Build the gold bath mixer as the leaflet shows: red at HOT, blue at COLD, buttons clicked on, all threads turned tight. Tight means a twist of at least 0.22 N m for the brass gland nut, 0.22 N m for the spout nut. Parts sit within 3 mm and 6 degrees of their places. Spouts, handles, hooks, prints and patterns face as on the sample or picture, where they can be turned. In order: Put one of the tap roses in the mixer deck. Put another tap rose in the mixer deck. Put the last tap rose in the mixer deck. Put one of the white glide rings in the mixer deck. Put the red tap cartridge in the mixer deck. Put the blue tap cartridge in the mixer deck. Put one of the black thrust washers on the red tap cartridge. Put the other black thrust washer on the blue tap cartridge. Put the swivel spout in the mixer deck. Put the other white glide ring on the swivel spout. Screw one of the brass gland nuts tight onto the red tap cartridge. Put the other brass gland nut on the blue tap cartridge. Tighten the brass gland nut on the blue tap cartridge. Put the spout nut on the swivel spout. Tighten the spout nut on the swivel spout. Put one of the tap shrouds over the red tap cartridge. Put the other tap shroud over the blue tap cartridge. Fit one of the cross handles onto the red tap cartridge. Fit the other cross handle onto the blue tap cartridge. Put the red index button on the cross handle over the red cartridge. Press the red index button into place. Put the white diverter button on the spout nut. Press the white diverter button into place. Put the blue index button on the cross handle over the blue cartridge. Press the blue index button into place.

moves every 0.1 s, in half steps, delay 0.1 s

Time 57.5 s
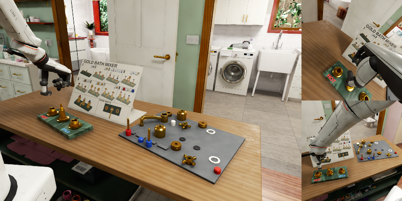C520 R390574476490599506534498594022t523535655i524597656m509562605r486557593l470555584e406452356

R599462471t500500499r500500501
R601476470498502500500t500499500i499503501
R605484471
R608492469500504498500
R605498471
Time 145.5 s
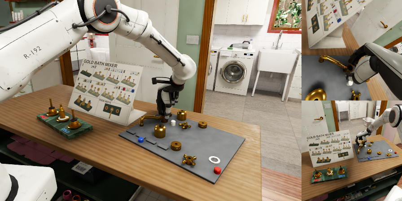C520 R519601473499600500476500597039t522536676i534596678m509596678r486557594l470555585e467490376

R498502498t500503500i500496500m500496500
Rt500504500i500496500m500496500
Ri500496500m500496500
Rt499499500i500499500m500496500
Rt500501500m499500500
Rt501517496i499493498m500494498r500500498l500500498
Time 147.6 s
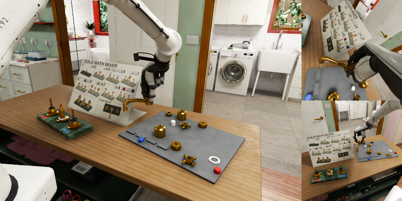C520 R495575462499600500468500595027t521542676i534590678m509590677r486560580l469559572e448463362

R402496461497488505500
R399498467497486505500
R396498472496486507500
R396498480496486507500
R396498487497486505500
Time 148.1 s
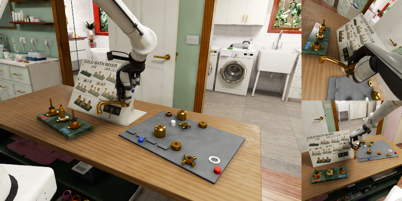C520 R467574453496600498457500590027t521542676i534590678m509590677r486561579l469559572e436455355

R395496495497486505500
R393496502496486507500
R397498509498486508500
R396498515499486506500
R399496522497488505500
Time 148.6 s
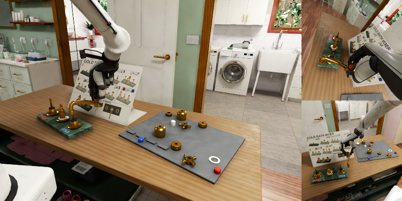C520 R439574453493600495446500584027t521542676i534590678m509590677r486561579l469559572e427453354

R400496526497488505500
R401498529499488506500
R401496529499490506500
R406496528499492504500
R410496527501492504500
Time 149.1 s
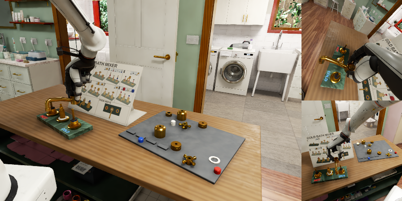C520 R411574461491599491437501578026t521542676i534590678m509590677r486561579l469559572e420454360

R430500519501494504500
R452504514
R476502507
hold
R502496498
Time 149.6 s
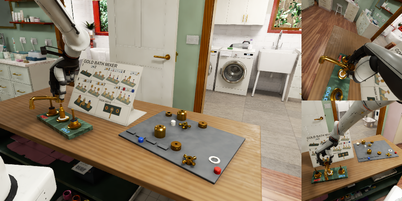C520 R397575465491599491434501575026t521542676i534590678m509590677r486561579l469559572e417455363

R502496498500500502500t506539485
hold
hold
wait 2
R503498497
hold
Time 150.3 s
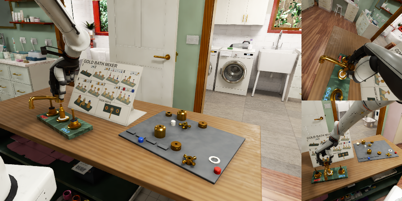C520 R397574465490599491434500575027t522542676i534590678m509590677r486561579l469559572e418455363

R503498497
hold
hold
hold
R498504498503500497500
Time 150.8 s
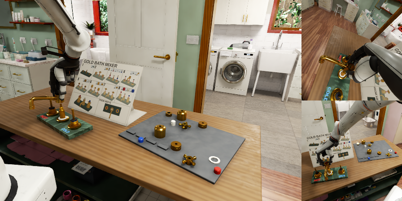C520 R397575465490599491434500575027t522542676i534590678m509590677r486561579l469559572e418455363

R497514495506502493500
R499522496503502495500
R501526496
R500526498
R500520498
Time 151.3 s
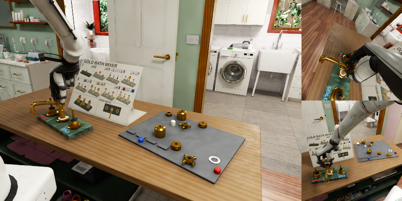C520 R397581465494600493435501576027t522542676i534590678m509590677r486561579l469559572e417456364

R500510498
R501502496
hold
hold
hold
R500500498
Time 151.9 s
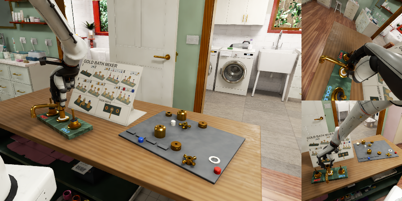C520 R397583464494600494435501576027t522542676i534590678m509590677r486561579l469559572e417457365

R500504498498500502500
R500506498
R500506500
R500506498
R500508498
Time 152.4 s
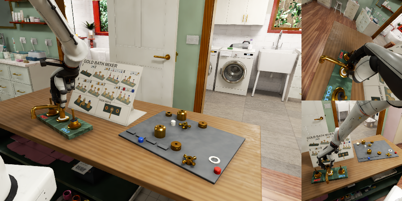C520 R397585465493600493435501576027t522542676i534590678m509590677r486561579l469559572e417457366

R501512496
R501516496
R501518496
R501522496
R500518498
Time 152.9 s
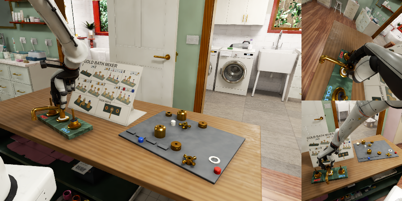C520 R397587465493600493435501576027t523542676i534590678m509589677r486561579l469559572e418458368

R500518498
R500518498
R501520496t503540485i496477492
R501520496
R500520498
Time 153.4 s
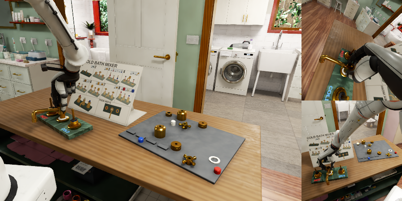C520 R397590465493600493435501576026t523542676i534590678m509589677r486561579l469559572e418459369

R500520498
R500520498
R500520498
R500520498
R500520498
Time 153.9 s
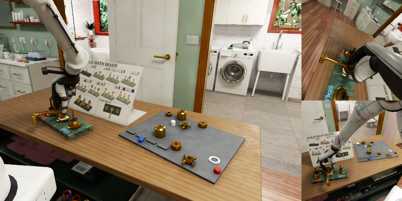C520 R397593465493599493435501576027t523541676i534590678m509589677r486561579l469559572e418460371

R500520498
R500522498
R500522498
R500520498
R500524498t503541484i497480493
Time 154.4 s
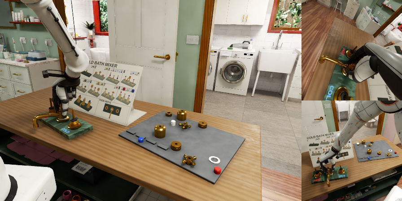C520 R397595465493599493435500576027t523541676i534589678m509589677r486561579l469559572e418461372

R500528498
R500498500500500500500
R498494498
hold
hold
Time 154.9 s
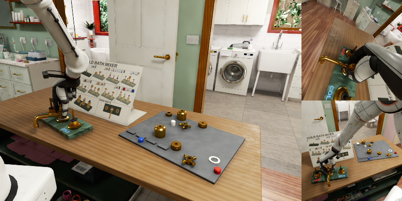C520 R397595465493600494435500576026t523541676i535589678m509588677r486561579l469559572e418461372

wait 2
R498496498498500500500t503534488i496484495m499486494
Rt501513497i499494498m500494498
Rt500499500i501500500m501500500
R500494498t500499500i500501500m501501500
R501492496t500499500i500502500m500502500
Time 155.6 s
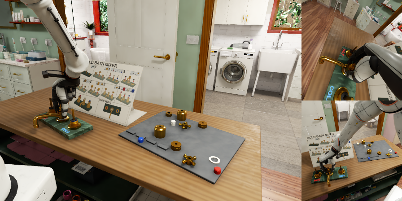C520 R397595465493599493435501576030t522538677i536590678m509589677r486561579l469559572e418461372

R501488496t500499500i500502500m500502500
R500478498t500496500i500505500m500505500r500499501l500499501
R500466498t500493500i499509500m500511500r500498506l501497504
R500454498t499494500m500509500r500498505l500498504
R500448498t499497500r500498509l501498507
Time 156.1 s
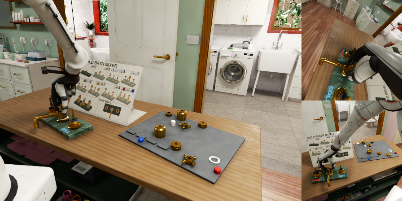C520 R397589465493599493435501576045t522533677i535599678m509599677r486559583l469557575e418458368

R500450498t499500500m500500501
R500462498r500499507l501500504
R500476498r500500503l501500502
Rr500500503l500500503
Rl500500502
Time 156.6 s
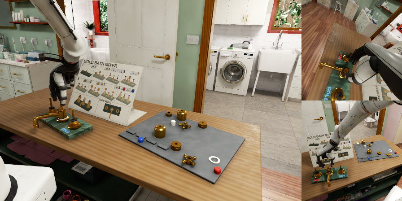C520 R397580464493599493435501576048t521532677i534601678m509601678r486557593l470556582e417456364

Rl500500502
hold
Rt500495501i499507502m499495497
Rt500481502i496523503m498476481
Rt500465501i494537501m499466457
Rt500462498i493536497m501471439
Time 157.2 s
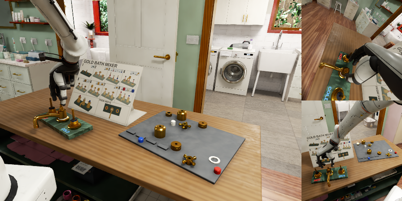C520 R397580464493599493435501576061t521518679i532619681m507582664r486557594l469556585e417456364

Rt500473496i491522495m502486457
Rm501496480
Rm500500492
Rm500501494
R503498497t501502501i500498501
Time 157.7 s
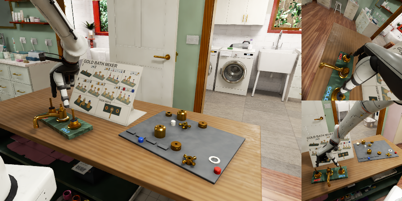C520 R397580464493599493435501576099t521484675i522648676m509561608r486557594l469556585e417456364

R515498487t500508502i500492502
R532498475t500512501i500489502
R550498462502502500500t500513500i500490500
R564498451i499495498
R577498442500504500500t500503498i500497498
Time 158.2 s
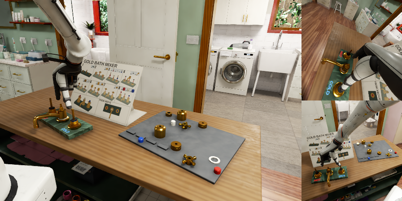C520 R405580458493600494436500577076t521500679i522632680m509562605r486557594l469556585e420453358

R584500435498504500500t500503499i500494499
R585500433498504500500t500509500i500489500
R585500433t500512500i500489500
R587500434498504500500t500511500i500488500
R588500436t500511500i500488492
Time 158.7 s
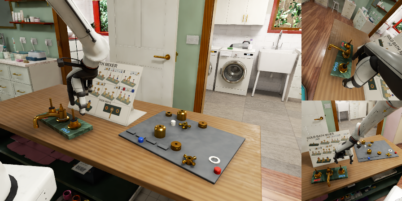C520 R428579441492600495438499579058t522511677i521619678m509562605r486557594l469556585e425450348

R588500438496504499500t500509497i500488486
R589500440497506497500t500509491i502489480
R593500441497506497500t500510483i501495489
R592500445496504499500t500506488i501497494
R596502448498504500500t500504490i500498498
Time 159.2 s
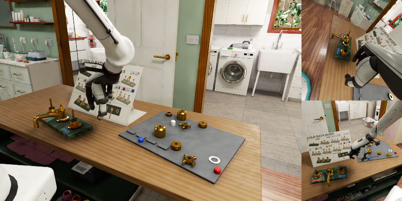C520 R452579425491600496443498582032t522528663i523601658m509562605r486557594l469556585e431450343

R597502452498504500500t501505493
R597500454496504499500i500499500
R598500457496506499500
R602500459498506500500t500503502i501494499m500500499r500500498l501500499
R603500462498506500500t500499500i500500499m500501500r500499500l501500500
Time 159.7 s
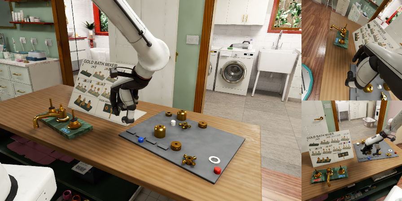C520 R479579413490599497447498585025t523534655i523599657m509562605r486557594l469556585e443453343

R604500466t500501499i500498499r500500499
R603500470498504498500t501500499i500503501m500500501r500500501
R604500474498506498500
R602500476498506498500
R605500479498504498500
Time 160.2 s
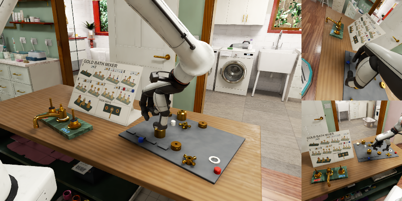C520 R507580405490599497451497587024t524535655i524599657m509562606r486557594l470556585e458461343

R605500481498504500500
R604504483500506500500
R602510484500506498500
R600520486
R598530485498504498500
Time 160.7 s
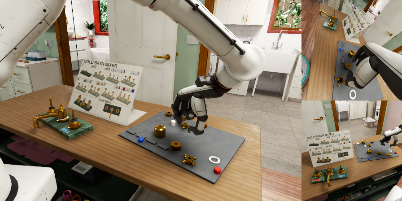C520 R536581400489599498455497589024t524535655i524599657m509562606r486557594l470556585e476477344

R591548486
R579562487501504496500
R559576491
R540582495
R521574499
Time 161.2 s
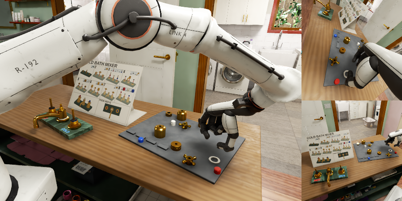C520 R557597397488599498458497591024t524535655i524599657m509562606r486557594l470556585e491501344

R508558500
R500532500
R498510500500500498500
hold
hold
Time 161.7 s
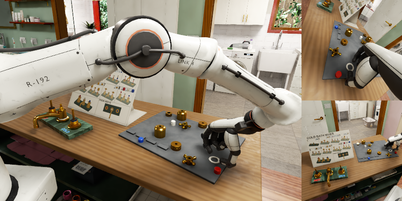C520 R559608397489599498458497591024t524535655i524599657m509562606r486557594l470556585e493506345

hold
hold
R496498501
hold
R496498501
hold
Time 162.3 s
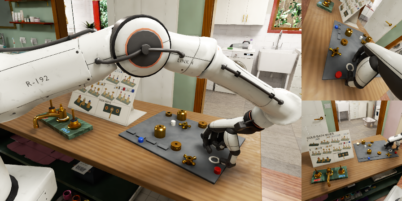C520 R559608397489599498458497591024t524535655i524599657m509562606r486557594l470556585e493506345

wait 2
R498500500
R498504502
R498508502
R498510502
R498510500
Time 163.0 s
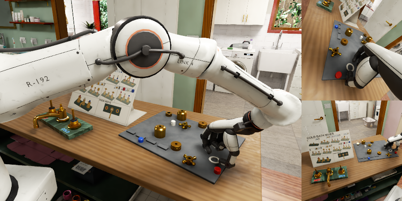C520 R559610398489599498458498591024t524535655i524599657m509562606r486557594l470556585e493507345

R498510500
R498508500
R498498500
hold
Rt499499500
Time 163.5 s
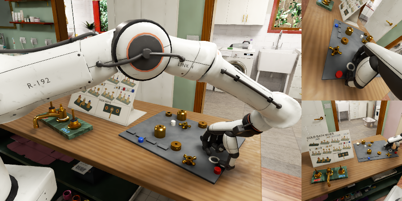C520 R559611398489599498458498591024t524535655i524599657m509562606r486557594l470556585e493507345

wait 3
Rt500501500i499499499
Rt501506500i500495500
R498500500
Ri501495500
Ri501495500
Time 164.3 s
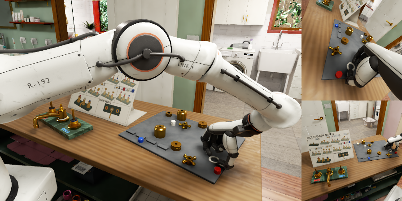C520 R559611398489599498458497591017t524540654i524594657m509562606r486557594l470556585e493507345

Rt500501500i500495500
Rt500498500i500499500
Rt500500499i500498498m500500498r500500498l500500498
Rt500502499m500499495r500500496l500500496
Rt500504500i500496499r500500496
Ri501495499m500500495r500500496l501501496
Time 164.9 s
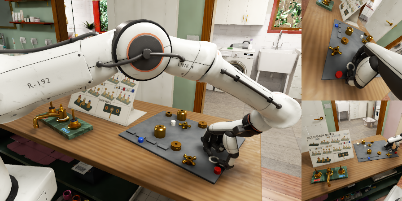C520 R559611398489599498458498591016t524539654i524592656m509561601r486557590l470556581e493507345

Rt501504499m500500495r500500496l501501496
Rm500500496r500500496
Rm500500496r500501496l500501497
Rt500505499m500500496r499501496l500501497
Rm500500496r499501496l500501497
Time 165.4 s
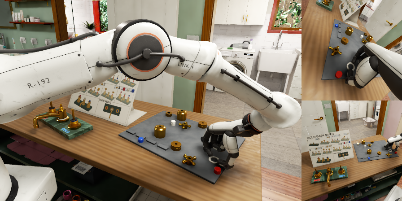C520 R559611398489599498458498590016t524539654i525591656m509561594r486558584l470558576e493507345

R497496497m500501496r499501497l500501497
R496492499
R496476499m500502498r500502498
R493458503
R477444513
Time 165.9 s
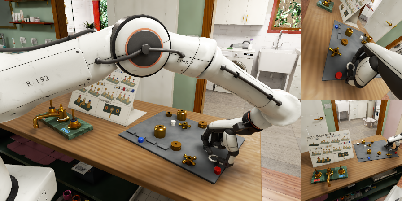C520 R559606398490599498458497591016t524539655i525591657m509563590r486559580l469559573e492504345

R455440527r500502499
R434444538
R420456547
R410468551500500502500
R408476553
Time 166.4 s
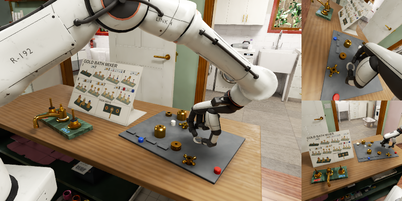C520 R540594409490599498458498591016t524539655i525591657m509563589r486561580l469559573e480484349

R410484553
R408488555
R406490554502500502500
R404490554502500502500
R405492550
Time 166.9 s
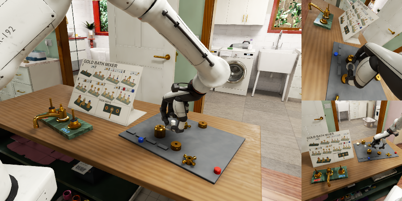C520 R515591424489599497458498591016t524539655i525591657m509563589r486561580l469559573e466471354

R403490550502500502500
R403490548
R403490546502500502500
R402492543
R400492541
